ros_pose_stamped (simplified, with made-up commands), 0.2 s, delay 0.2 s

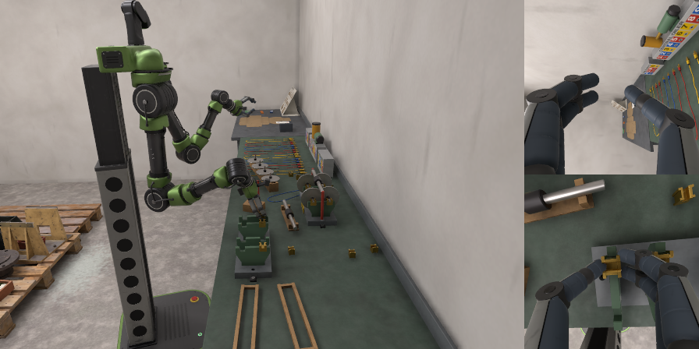R 433 -318 970, 37 -5 -93, -26 -96 -5, 14, tips 0 -15 144, 12 16 146, -12 16 146. L 604 463 1258, 91 42 -2, -2 -1 -100, 30, tips 0 24 145, 12 -23 146, -12 -23 146. Base. Camera 102 -1550 1600, 25 90 -35, 96 -27 -2
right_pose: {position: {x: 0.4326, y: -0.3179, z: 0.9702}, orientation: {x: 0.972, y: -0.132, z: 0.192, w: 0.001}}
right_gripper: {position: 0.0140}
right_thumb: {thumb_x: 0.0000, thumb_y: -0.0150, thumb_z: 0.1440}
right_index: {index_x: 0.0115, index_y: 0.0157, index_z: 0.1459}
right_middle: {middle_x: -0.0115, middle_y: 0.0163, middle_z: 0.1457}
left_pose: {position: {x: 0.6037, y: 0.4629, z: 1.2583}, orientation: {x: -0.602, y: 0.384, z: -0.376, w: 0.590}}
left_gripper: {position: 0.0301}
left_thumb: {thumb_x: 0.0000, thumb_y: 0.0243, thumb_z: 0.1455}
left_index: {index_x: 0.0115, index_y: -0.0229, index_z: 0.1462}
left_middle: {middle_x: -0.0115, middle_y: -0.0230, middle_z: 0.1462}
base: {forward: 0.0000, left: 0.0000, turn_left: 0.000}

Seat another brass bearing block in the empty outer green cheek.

right_pose: {position: {x: 0.4327, y: -0.3178, z: 0.9634}, orientation: {x: 0.972, y: -0.132, z: 0.192, w: 0.002}}
right_gripper: {position: 0.0000}
right_thumb: {thumb_x: 0.0000, thumb_y: 0.0013, thumb_z: 0.1372}
right_index: {index_x: 0.0115, index_y: -0.0009, index_z: 0.1389}
right_middle: {middle_x: -0.0115, middle_y: 0.0023, middle_z: 0.1402}
left_pose: {position: {x: 0.6037, y: 0.4629, z: 1.2583}, orientation: {x: -0.602, y: 0.384, z: -0.376, w: 0.591}}
left_gripper: {position: 0.0298}
left_thumb: {thumb_x: 0.0000, thumb_y: 0.0242, thumb_z: 0.1455}
left_index: {index_x: 0.0115, index_y: -0.0230, index_z: 0.1461}
base: {forward: -0.0001, left: -0.0002, turn_left: 0.000}
